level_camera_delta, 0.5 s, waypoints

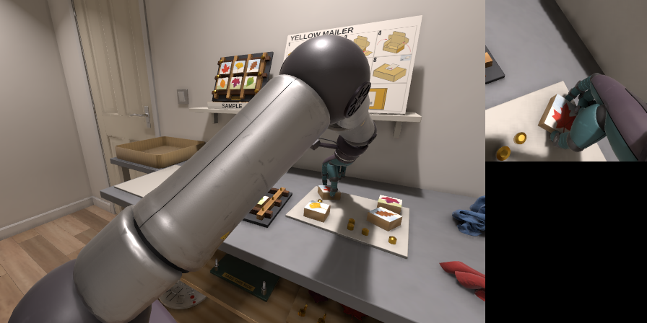R 281 296 655, 0 100 0, 5 0 100, 35, tips 15 12 124, 15 82 126, 7 44 74, -10 41 66, -22 39 60. Base. Camera 1153, 0 30 96, 100 1 0

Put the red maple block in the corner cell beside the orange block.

R500499500500500500483t501518498i501482498m500500497r500500497l501500497 B500500500
